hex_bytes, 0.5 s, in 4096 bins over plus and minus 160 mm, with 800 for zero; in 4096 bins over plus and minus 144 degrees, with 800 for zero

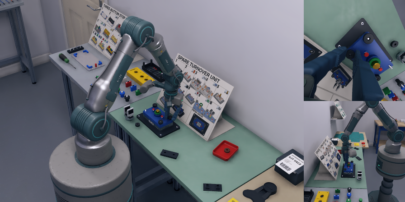R 53 1292 1668, -9 100 3, -91 -9 41, 22. Base. Camera 2218, -1 58 81, 100 2 0

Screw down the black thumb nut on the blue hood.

8098048008027FF800976800800800
